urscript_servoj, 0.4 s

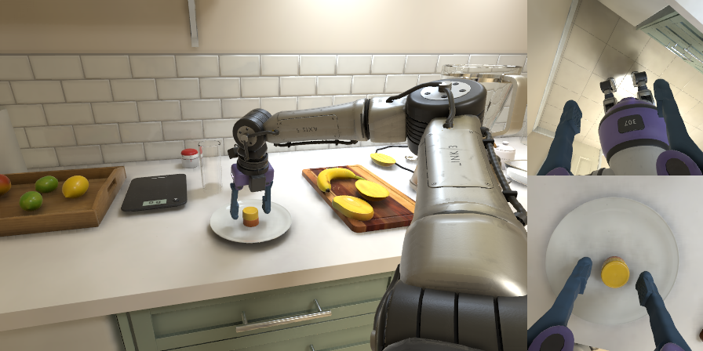R joints -20 109 11 94 -82 71 -132, 456 -573 47, 16 -13 -98, -61 -79 1, 64. L joints 129 7 -98 74 -52 98 -113, 445 -3 259, 0 0 -100, 0 -100 0, 100. Torso joints 178. Camera 91 -77 394, 51 -77 -39, -83 -55 0
servoj([-0.3454, 1.9064, 0.1964, 1.6475, -1.4289, 1.2464, -2.3020]) # right
rq_move(93) # right
servoj([2.2500, 0.1244, -1.7067, 1.2941, -0.9093, 1.7145, -1.9677]) # left
rq_move(0) # left
set_torso([0.178])

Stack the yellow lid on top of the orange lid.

servoj([-0.1877, 1.9226, 0.1860, 1.6706, -1.3905, 1.3833, -2.3059]) # right
